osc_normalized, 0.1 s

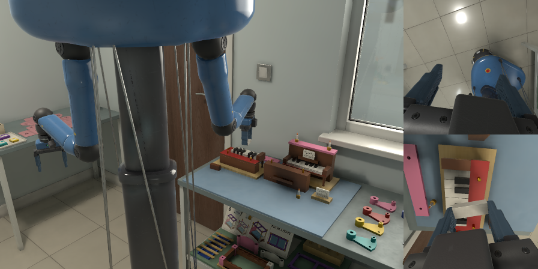R 478 -447 904, 0 0 -100, -86 50 0, 55. L 310 440 899, 0 0 -100, 30 -95 0, 94. Base. Camera -1088 -81 1563, 93 -8 -37, -9 -100 -1

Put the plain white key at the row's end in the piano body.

[0.132, 0.071, -0.047, -0.006, -0.002, -0.073, -0.02, 0.000, 0.000, 0.000, 0.000, 0.000, 0.000, -1.00, 0.000, 0.000, 0.000]
